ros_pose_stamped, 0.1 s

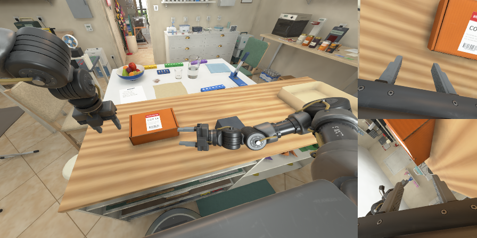R 433 -106 103, 41 89 -20, -43 -1 -91, 60. L 487 174 183, 14 0 -99, 2 -100 0, 60. Base. Head -14 46. Camera 128 -20 546, 67 -17 -72, -24 -97 0
right_pose: {position: {x: 0.4327, y: -0.1065, z: 0.1033}, orientation: {x: -0.710, y: 0.309, z: -0.011, w: 0.633}}
right_gripper: {position: 0.0595}
left_pose: {position: {x: 0.4871, y: 0.1740, z: 0.1834}, orientation: {x: 0.997, y: 0.010, z: 0.071, w: 0.001}}
left_gripper: {position: 0.0604}
base: {forward: 0.0000, left: 0.0000, turn_left: 0.000}
head: {pan: -0.244, tilt: 0.804}

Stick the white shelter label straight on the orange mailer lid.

right_pose: {position: {x: 0.4331, y: -0.1055, z: 0.1032}, orientation: {x: -0.710, y: 0.309, z: -0.011, w: 0.632}}
left_pose: {position: {x: 0.4878, y: 0.1759, z: 0.1832}, orientation: {x: 0.997, y: 0.010, z: 0.071, w: 0.001}}
base: {forward: -0.0001, left: 0.0000, turn_left: 0.000}
head: {pan: -0.241, tilt: 0.804}
